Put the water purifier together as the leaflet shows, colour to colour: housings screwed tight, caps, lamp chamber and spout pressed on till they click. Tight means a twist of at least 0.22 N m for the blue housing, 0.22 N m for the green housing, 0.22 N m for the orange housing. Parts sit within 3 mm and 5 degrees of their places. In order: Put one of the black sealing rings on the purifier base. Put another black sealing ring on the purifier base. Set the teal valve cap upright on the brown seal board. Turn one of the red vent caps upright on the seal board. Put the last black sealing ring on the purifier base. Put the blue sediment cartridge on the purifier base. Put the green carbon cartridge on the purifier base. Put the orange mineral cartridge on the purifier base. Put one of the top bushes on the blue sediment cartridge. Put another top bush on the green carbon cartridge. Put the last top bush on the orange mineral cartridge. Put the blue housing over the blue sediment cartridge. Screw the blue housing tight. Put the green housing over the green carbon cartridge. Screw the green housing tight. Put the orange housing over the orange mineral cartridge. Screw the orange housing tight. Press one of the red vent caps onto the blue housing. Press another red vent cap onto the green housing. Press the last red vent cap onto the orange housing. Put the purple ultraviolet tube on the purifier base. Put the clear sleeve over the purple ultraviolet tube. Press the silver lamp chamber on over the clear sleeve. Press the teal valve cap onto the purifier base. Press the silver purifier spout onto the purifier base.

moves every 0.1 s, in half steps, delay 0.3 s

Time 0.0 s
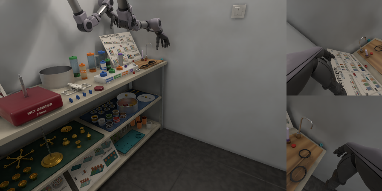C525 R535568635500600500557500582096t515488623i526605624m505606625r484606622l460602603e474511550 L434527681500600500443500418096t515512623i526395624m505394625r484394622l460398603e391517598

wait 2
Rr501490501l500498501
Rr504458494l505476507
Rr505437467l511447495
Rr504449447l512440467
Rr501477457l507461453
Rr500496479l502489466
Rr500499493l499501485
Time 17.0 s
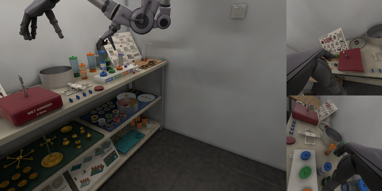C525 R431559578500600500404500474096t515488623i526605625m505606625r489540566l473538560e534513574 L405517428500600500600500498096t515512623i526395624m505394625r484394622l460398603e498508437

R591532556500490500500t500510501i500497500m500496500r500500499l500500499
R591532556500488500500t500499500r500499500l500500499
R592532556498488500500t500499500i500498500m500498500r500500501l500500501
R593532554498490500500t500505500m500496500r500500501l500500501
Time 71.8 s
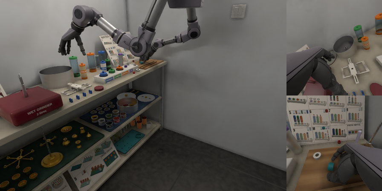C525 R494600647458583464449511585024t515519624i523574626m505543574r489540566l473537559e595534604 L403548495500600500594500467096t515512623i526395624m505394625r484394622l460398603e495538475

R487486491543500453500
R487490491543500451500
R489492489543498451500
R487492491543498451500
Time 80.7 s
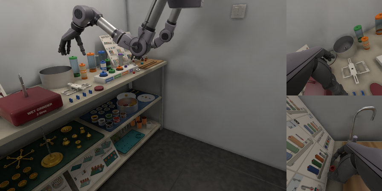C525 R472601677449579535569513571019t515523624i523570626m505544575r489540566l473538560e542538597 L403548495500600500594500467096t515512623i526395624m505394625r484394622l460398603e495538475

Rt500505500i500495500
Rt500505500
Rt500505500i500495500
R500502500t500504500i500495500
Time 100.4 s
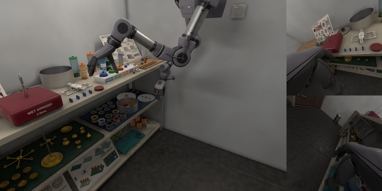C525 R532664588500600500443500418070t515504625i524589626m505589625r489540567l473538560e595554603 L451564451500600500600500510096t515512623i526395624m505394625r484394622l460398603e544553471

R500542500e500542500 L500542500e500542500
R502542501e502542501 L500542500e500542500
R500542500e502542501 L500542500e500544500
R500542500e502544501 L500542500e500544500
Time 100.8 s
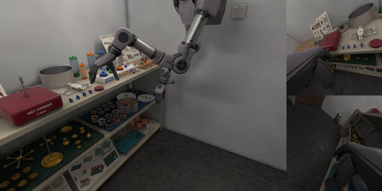C525 R532673588500600500443500418070t515504625i524589626m505589625r489540567l473538560e595563603 L451573451500600500600500510096t515512623i526395624m505394625r484394622l460398603e544562471

R500542500e502544501 L500542500e500544500
R500544500e500544500 L500544500e500544500
R500544500e500544500 L500544500e500544500
R500544500e500544500 L500544500e500544500
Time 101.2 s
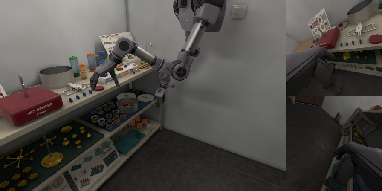C525 R532682588500600500443500418070t515504625i524589626m505589625r489540567l473538560e595572603 L451582451500600500600500510096t515512623i526395624m505394625r484394622l460398603e544570471

R500542500e502544501 L500542500e500544500
R500544500e500544500 L500544500e500544500
R500544500e500544500 L500544500e500544500
R500544500e500544500 L500544500e500544500
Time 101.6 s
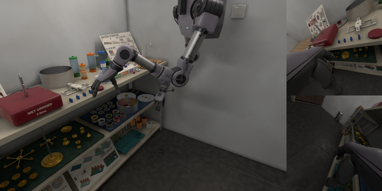C525 R532691588500600500443500418070t515504625i524589626m505589625r489540567l473538560e595581603 L451591451500600500600500510096t515512623i526395624m505394625r484394622l460398603e544580471

R500542500e502542501 L500542500e500544500
R500544500e500544500 L500544500e500544500
R500544500e500544500 L500544500e500544500
R500544500e500544500 L500544500e500544500
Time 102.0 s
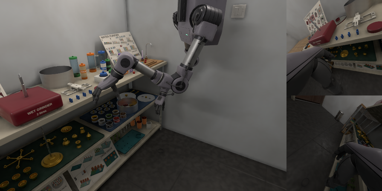C525 R532700588500600500443500418070t515504625i524589626m505589625r489540567l473538560e595590603 L451600451500600500600500510096t515512623i526395624m505394625r484394622l460398603e544589471

R500542500e502542501 L500542500e500542500
R500544500e500542500 L500542500e500544500
R500542500e500542500 L500542500e500542500
R500538500e504540499 L500538500e498542499
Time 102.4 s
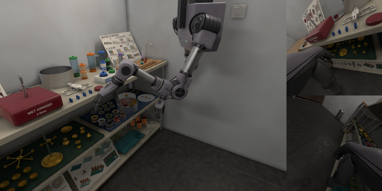C525 R532709588500600500443500418070t515504625i524589626m505589625r489540567l473538560e595599603 L451609451500600500600500510096t515512623i526395624m505394625r484394622l460398603e544598471

R500530500e510538501 L500532500e496540499
R500522500e510530501 L500522500e496532499
R500514500e504516501 L500512500e498518499
hold
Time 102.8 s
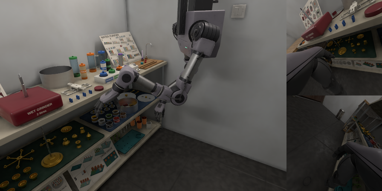C525 R532718588500600500443500418070t515504625i524589626m505589625r489540567l473538560e595608603 L451618451500600500600500510096t515512623i526395624m505394625r484394622l460398603e544607471

hold
hold
hold
hold
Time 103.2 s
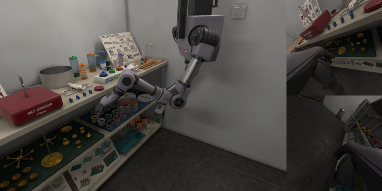C525 R532721588500600500443500418070t515504625i524589626m505589625r489540567l473538560e597612604 L451621451500600500600500510096t515512623i526395624m505394625r484394622l460398603e543611471

L500502500
R500506500 L500506500
R500514500e500514500 L500514500e500514500
R500524500e502526501 L500524500e500526500
R500530500e504534499 L500532500e498536499
R500538500e502538501 L500536500e500538500
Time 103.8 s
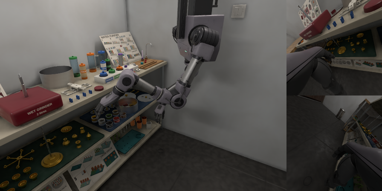C525 R532722588500600500443500418070t515504625i524589626m505589625r489540567l473538560e596613603 L451621451500600500600500510096t515512623i526395624m505394625r484394622l460398603e543611471

R500546500e498544499 L500546500e503544499
R500552500e494546498 L500552500e504546499
R500554500e492546497 L500554500e504546499
R500550500e494546498 L500550500e504544499
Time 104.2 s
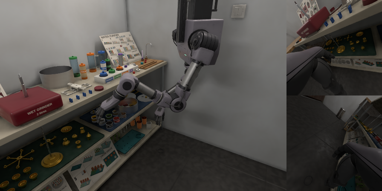C525 R532728588500600500443500418070t515504625i524589626m505589625r489540567l473538560e596619603 L451628451500600500600500510096t515512623i526395624m505394625r484394622l460398603e543618471

R500546500e498544499 L500546500e502544501
R500544500e500542500 L500544500e500544500
R500540500e503542499 L500542500e500544500
R500540500e502542501 L500542500e500542500
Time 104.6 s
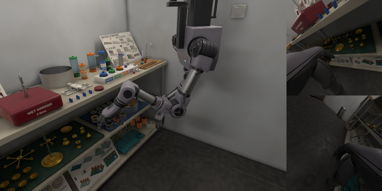C525 R532739588500600500443500418070t515504625i524589626m505589625r489540567l473538560e595629603 L451639451500600500600500509096t515512623i526395624m505394625r484394622l460398603e544628471

R503542499e502542501 L500540500e500542500
R500544500e498542499 L500542500e501542498
R500542500e500542500 L500542500e500542500
R500540500e502542501 L500542500e500544500
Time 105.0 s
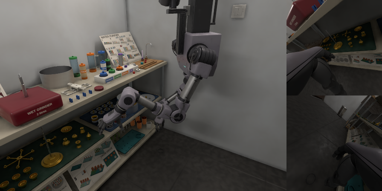C525 R532748588500600500443500418070t515504625i524589626m505589625r489540567l473538560e595638603 L451648451500600500600500510096t515512623i526395624m505394625r484394622l460398603e544637471

R500542500e500542500 L500542500e500542500
R500544500e498544499 L500544500e500544500
R500540500e502542501 L500542500e500542500
R500542500e500542500 L500542500e500542500
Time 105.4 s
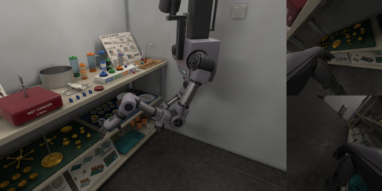C525 R532757588500600500443500418070t515504625i524589626m505589625r489540567l473538560e595647603 L451656451500600500600500510096t515512623i526395624m505394625r484394622l460398603e544645471

R500544500e500542500 L500542500e500544500
R500544500e500544500 L500544500e500544500
R500544500e502544501 L500544500e500544500
R500542500e500544500 L502544501e501544498
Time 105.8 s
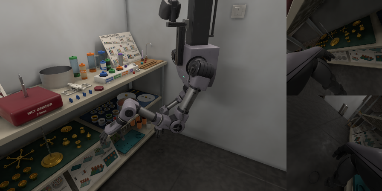C525 R532766588500600500443500418070t515504625i524589626m505589625r489540567l473538560e595656603 L451665451500600500600500510096t515512623i526395624m505394625r484394622l460398603e544654471

R500542500e502542501 L500542500e500544500
R500544500e500544500 L500542500e500544500
R500544500e500544500 L500544500e500544500
R500544500e500542500 L500544500e501544498
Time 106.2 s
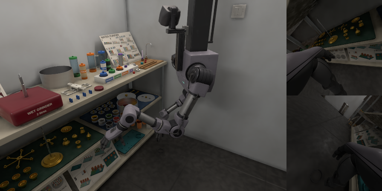C525 R532775588500600500443500418070t515504625i524589626m505589625r489540567l473538560e595665603 L451675451500600500600500509096t515512623i526395624m505394625r484394622l460398603e544664471

R500542500e500542500 L500544500e500542500
R500542500e500542500 L500542500e500542500
R500540500e502542501 L500540500e498542499
R500536500e506542500 L500536500e496542499
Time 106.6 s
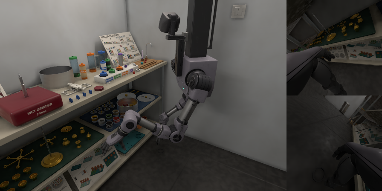C525 R532784588500600500443500418070t515504625i524589626m505589625r489540567l473538560e595674603 L451684451500600500600500509096t515512623i526395624m505394625r484394622l460398603e544673471

R500528500e510536501 L500526500e494538498
R500520500e506526500 L500518500e496526499
L500508500
hold
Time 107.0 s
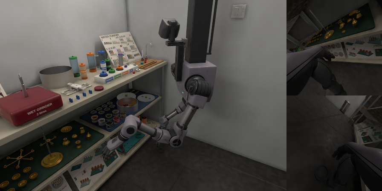C525 R532792588500600500443500418070t515504625i524589626m505589625r489540567l473538560e596683603 L451692451500600500600500510096t515512623i526395624m505394625r484394622l460398603e544682471

hold
hold
R500502500
hold
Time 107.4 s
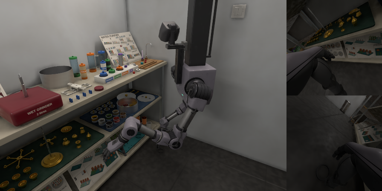C525 R532795588500600500443500418070t515504625i524589626m505589625r489540567l473538560e597686604 L451694451500600500600500510096t515512623i526395624m505394625r484394622l460398603e543685471

R503516499
R507540498
R508552496
R503550499
R500542500
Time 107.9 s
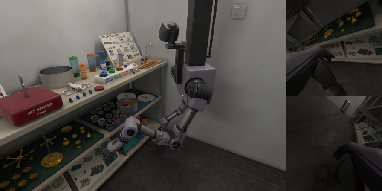C525 R532796588500600500443500418070t515504625i524589626m505589625r489540567l473538560e596686603 L452695451500600500600500510096t515512623i526395624m505394625r484394622l460398603e543685471

R499536502
R502526501 L500502500
R502516501
R500508500
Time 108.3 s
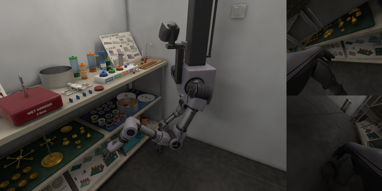C525 R533806587500600500443500418070t515504625i524589626m505589625r489540567l473538560e587689602 L451695451500600500600500510096t515512623i526395624m505394625r484394622l460398603e543685471

R500504500
hold
Rt500499500i500501500
Rt500502500i500497500m500496500
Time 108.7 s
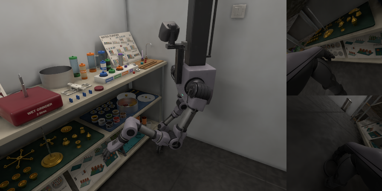C525 R533810587500600500443500418070t515504625i524589626m505589625r489540567l473538560e582690602 L451695451500600500600500510096t515512623i526395624m505394625r484394622l460398603e543685471

Rt500503500m500495500
Ri500496500
Rt500503500i500496500m500495500 L500500500
Rt500503500i500496500m500495500
Rt500503500i500496500m500495500
Rt500503500i500496500m500495500
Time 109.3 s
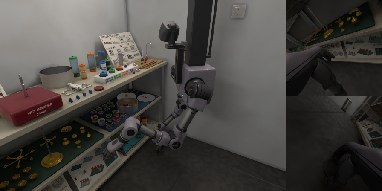C525 R533810587500600500443500418064t515506625i524586626m505586625r489540567l473538560e581690602 L451695451500600500600500510096t515512623i526395624m505394625r484394622l460398603e543685471

Rt500504500i500495500m500495500
Ri500495500m500495500
Rt500504500i500495500m500495500
Rt500499500i500495500m500500499
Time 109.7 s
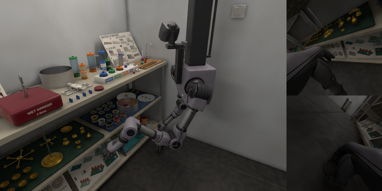C525 R533810587500600500443500418057t515509625i524582626m505582625r489540567l473538560e581690602 L451695451500600500600500510096t515512623i526395624m505394625r484394622l460398603e543685471

Rt500501500i500499500m500499500
Rt500506499i500498499m500497499r500500499l500500499
Rt500509499i500497499r500500497l500500497
R502500501i500496499m500496499
Ri500495500m500495500r500500497l500500497
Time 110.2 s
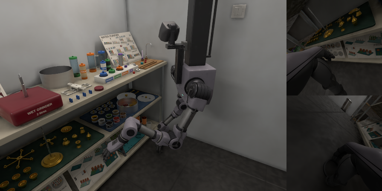C525 R533810587500600500443500418053t515510625i523578626m505579625r489540566l473538560e582690602 L451695451500600500600500510096t515512623i526395624m505394625r484394622l460398603e543685471

Rt501506500m500494500r500500497
Rt501506500m500495499l500501498
Rt501507500m500496499r500501498
hold
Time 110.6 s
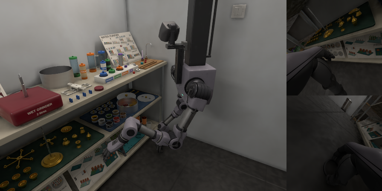C525 R533810587500600500443500418048t515513624i523577625m505577625r489540563l473538556e582690602 L451695451500600500600500510096t515512623i526395624m505394625r484394622l460398603e543685471

hold
R502500501
Rt500508499i500495499m500495499r500500499l500500499
R500498500
R500496500t500506499i500496499m500495499
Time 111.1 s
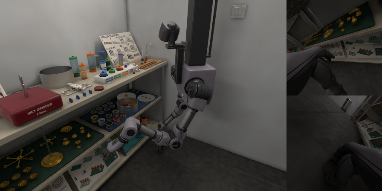C525 R533810587500600500443500418047t515514624i523576625m505576625r488541561l473538555e582690602 L451695451500600500600500510096t515512623i526395624m505394625r484394622l460398603e543685471

R500488500t501507499i500497500m500494499r500501498l500501499
R500478500t501509499i500496500l500501498
R500464500
R501452498m500494499r500501498l500501498
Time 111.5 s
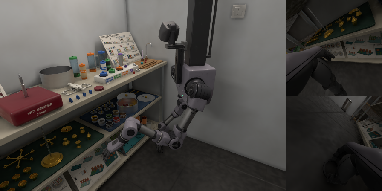C525 R533809587500600500443500418042t515517624i523573625m505575625r488541560l473538554e583690602 L451695451500600500600500510096t515512623i526395624m505394625r484394622l460398603e543685471

R502442501
R502442501
R499462502
R498484499
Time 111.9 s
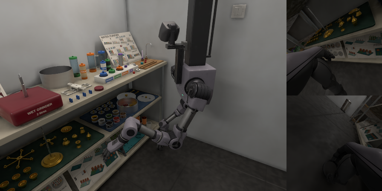C525 R533800587500600500443500418041t515517624i523572625m505575625r488543557l472540552e591688602 L451695451500600500600500510096t515512623i526395624m505394625r484394622l460398603e543685471

hold
hold
hold
hold
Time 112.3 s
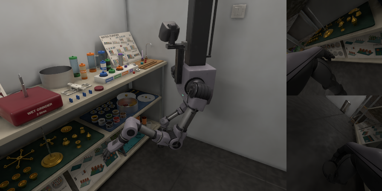C525 R534794587500600500443500418041t515517624i523572625m505575625r488543556l472540551e598685603 L452695451500600500600500510096t515512623i526395624m505394625r484394622l460398603e543685471

R502498501 L500498500
R500494500 L500494500
R500486500e500486500 L500486500e500486500
R498478499e496476501 L500478500e502476501
R500470500e496468501 L500470500e502466501
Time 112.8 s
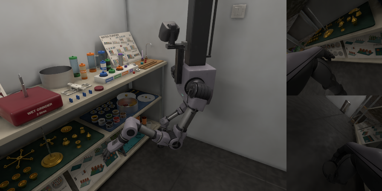C525 R533794587500600500443500418041t515517624i523572625m505575625r488543556l472540551e598685603 L451695451500600500600500510096t515512623i526395624m505394625r484394622l460398603e543685471

R499466502e498464499 L500466500e500464500
R500458500e500458500 L500458500e500458500
R500452500e502454501 L500452500e498456499
R500446500e508452501 L500446500e494454498
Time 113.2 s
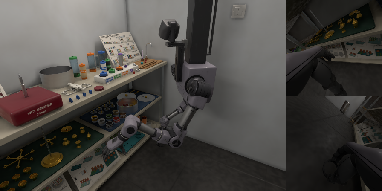C525 R533789587500600500443500418041t515517624i523572625m505575625r488543556l472540551e598681603 L451690451500600500600500510096t515512623i526395624m505394625r484394622l460398603e543681471

R500448500e506454502 L500448500e496456499
R500452500e504456501 L500450500e496456499
R500460500e498460499 L500460500e500458500
R500460500e498458499 L500460500e500458500
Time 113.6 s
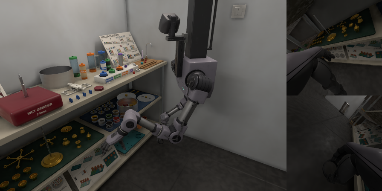C525 R533779587500600500443500417041t515517624i523572625m505575625r488543556l472540551e599672604 L451680451500600500600500509096t515512623i526395624m505394625r484394622l460398603e543671471

R500460500e498458499 L500460500e500458500
R500456500e500458500 L500456500e500458500
R500458500e500458500 L500458500e500458500
R500456500e500456500 L500456500e500456500
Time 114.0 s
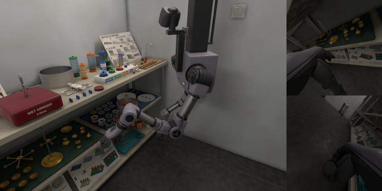C525 R533770587500600500443500418041t515517624i523572625m505575625r488543556l472540551e599663604 L452671451500600500600500510096t515512623i526395624m505394625r484394622l460398603e543662471

R500460500e498458499 L500460500e500456500
R500456500e500456500 L500456500e500456500
R500458500e500456500 L500458500e500456500
R502456501e502456501 L500454500e498456499
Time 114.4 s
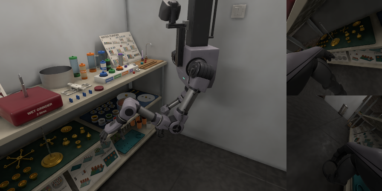C525 R533761587500600500443500418041t515517624i523572625m505575625r488543556l472540551e599653604 L452662451500600500600500510096t515512623i526395624m505394625r484394622l460398603e542653471

R500458500e500458500 L500458500e500458500
R500458500e500458500 L500458500e500458500
R500460500e498458499 L500460500e500458500
R500460500e498458499 L500460500e500458500
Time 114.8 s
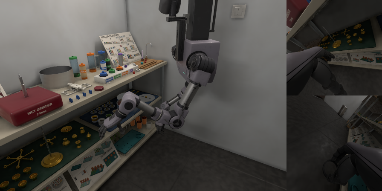C525 R533752587500600500443500418041t515517624i523572625m505575625r488543556l472540551e599644604 L452653451500600500600500510096t515512623i526395624m505394625r484394622l460398603e542644471

R500456500e500456500 L500456500e500456500
R500452500e502454501 L500454500e498456499
R500458500e500458500 L500458500e500458500
R500460500e498460499 L500460500e500458500
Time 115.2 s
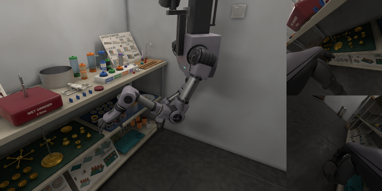C525 R533743587500600500443500418041t515517624i523572625m505575625r488543556l472540551e599636604 L451644451500600500600500510096t515512623i526395624m505394625r484394622l460398603e543635471

R500460500e498460499 L500460500e500458500
R500458500e500458500 L500458500e500458500
R500456500e500456500 L500456500e500456500
R500458500e498458499 L500458500e500458500
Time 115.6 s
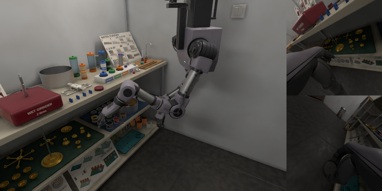C525 R533734587500600500443500418041t515517624i523572625m505575625r488543556l472540551e599626604 L452635451500600500600500510096t515512623i526395624m505394625r484394622l460398603e543626471

R500456500e500456500 L500456500e500456500
R500458500e500456500 L500458500e500456500
R500456500e500456500 L500456500e500456500
R500456500e500456500 L500456500e500456500
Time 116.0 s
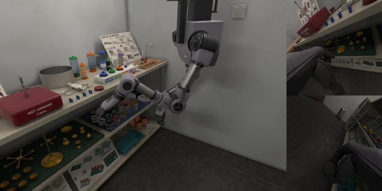C525 R533725587500600500443500418041t515517624i523572625m505575625r488543556l472540551e599617604 L451626451500600500600500510096t515512623i526395624m505394625r484394622l460398603e543617471

R500458500e500458500 L500458500e500456500
R500458500e498458499 L500458500e500458500
R500462500e496460499 L500462500e502458501
R500468500e492460497 L500468500e504460499
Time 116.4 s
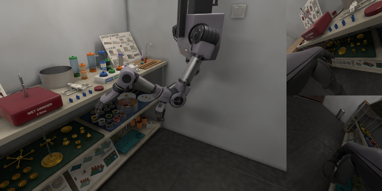C525 R533716587500600500443500418041t515517624i523572625m505575625r488543556l472540551e599608604 L451616451500600500600500510096t515512623i526395624m505394625r484394622l460398603e543608471

R500474500e492468497 L500476500e504466499
R498482499e496480499 L500484500e502480501
R500490500e500492500 L500490500e500492500
hold
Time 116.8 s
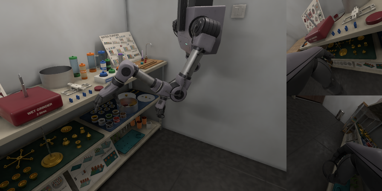C525 R534708588500600500443500418041t515517624i523572625m505575625r488543556l472540551e599600604 L451609451500600500600500510096t515512623i526395624m505394625r484394622l460398603e543599471

hold
hold
hold
R500496500 L500496500
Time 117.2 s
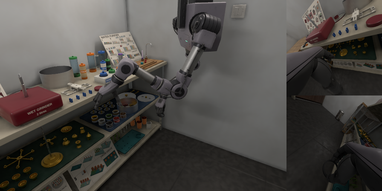C525 R533706587500600500443500418041t515517624i523572625m505575625r488543556l472540551e598597603 L451606451500600500600500510096t515512623i526395624m505394625r484394622l460398603e543597471

R500490500e500490500 L500490500e500490500
R500482500e498480499 L500480500e500480500
R498474499e498472499 L500474500e500472500
R498466499e498466499 L500468500e500466500
R500460500e500460500 L500460500e500460500
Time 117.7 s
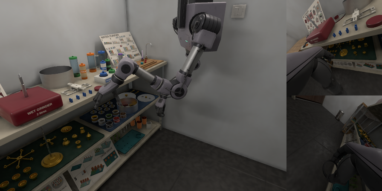C525 R534705587500600500443500418041t515517624i523572625m505575625r488543556l472540551e598596603 L451605451500600500600500510096t515512623i526395624m505394625r484394622l460398603e543596471

R502454501e502456501 L500454500e498456499
R500448500e506454500 L500448500e496456499
R500448500e506454500 L500448500e496456499
R500450500e504454499 L500450500e496454499
